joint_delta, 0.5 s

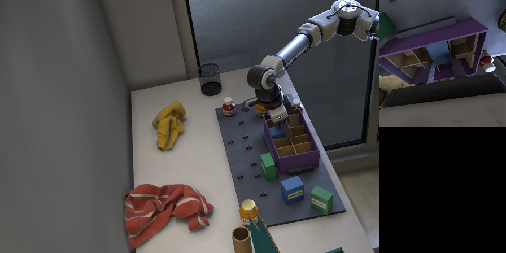R joints 68 103 -96 88 -66 98 37, 694 -209 78, -28 10 -96, -31 -95 0, 39. Torso joints 561. Base. Camera 1277 730 1094, -21 -73 -65, -90 41 -16

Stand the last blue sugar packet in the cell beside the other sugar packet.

R501520517497517517502502 B500500500
